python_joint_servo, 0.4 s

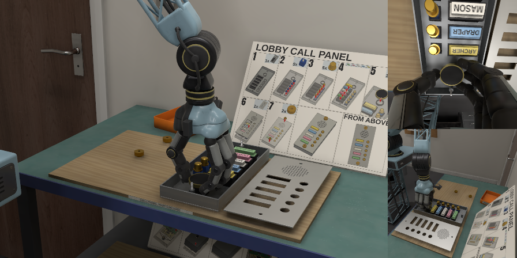R joints 0 38 -40 122 45 33 19, 522 -299 50, 3 -2 -100, -3 -100 2, 52, tips 0 -40 176, 30 19 178, 0 35 178, -30 20 178. Torso joints 530. Camera -432 -747 557, 84 41 -35, 44 -90 1
arm.servo_j([-0.002, 0.655, -0.700, 2.135, 0.787, 0.582, 0.331])
arm.gripper.move(0.052)
arm.move_thumb(0.000, -0.040, 0.176)
arm.move_index(0.030, 0.019, 0.178)
arm.move_middle(0.000, 0.035, 0.178)
arm.move_ring(-0.030, 0.020, 0.178)
torso.move(0.530)

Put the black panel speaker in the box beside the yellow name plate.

arm.servo_j([-0.018, 0.677, -0.712, 2.120, 0.768, 0.598, 0.359])
arm.gripper.move(0.037)
arm.move_thumb(0.000, -0.029, 0.174)
arm.move_index(0.030, 0.014, 0.176)
arm.move_middle(0.000, 0.030, 0.177)
arm.move_ring(-0.030, 0.015, 0.177)
